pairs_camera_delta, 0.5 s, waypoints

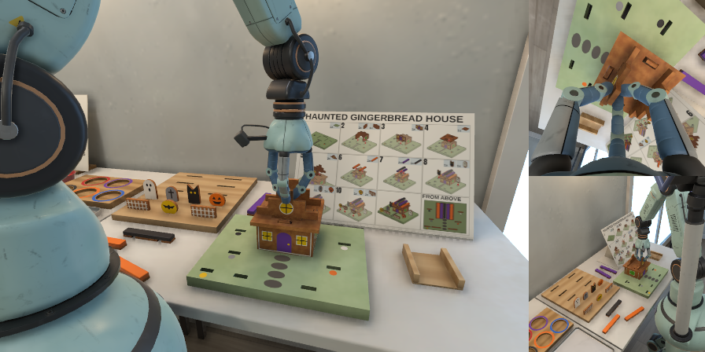R 46 37 567, 0 96 27, 27 -26 93, 7, tips 0 -14 146, 8 6 144, -8 6 144. Base. Camera 373, -2 -94 -34

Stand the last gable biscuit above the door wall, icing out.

position x=+0 y=+5 z=+2 rotation rx=+0.1 ry=+0.0 rz=-0.1 grip=-2 thumb thumb_x=+0 thumb_y=+0 thumb_z=+0
